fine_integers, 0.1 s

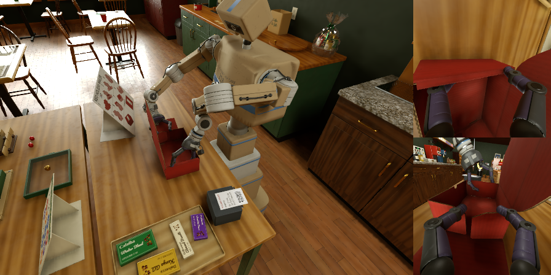R 429 -81 82, -4 100 -4, 100 4 7, 54, tips 0 -36 146, 0 34 146. L 427 175 69, 53 10 -84, 83 11 54, 68, tips 0 48 145, 0 -37 146. Base. Camera 623 819 825, -34 -67 -66, -90 44 2
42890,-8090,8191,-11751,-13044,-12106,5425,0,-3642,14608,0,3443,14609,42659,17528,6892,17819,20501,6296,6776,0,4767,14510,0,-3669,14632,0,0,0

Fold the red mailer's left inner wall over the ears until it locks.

42842,-8275,7284,-11990,-13008,-11876,5584,0,-3784,14625,0,3490,14605,42884,17669,6932,17736,20344,6722,5231,0,4005,14591,0,-3724,14642,11,-4,2
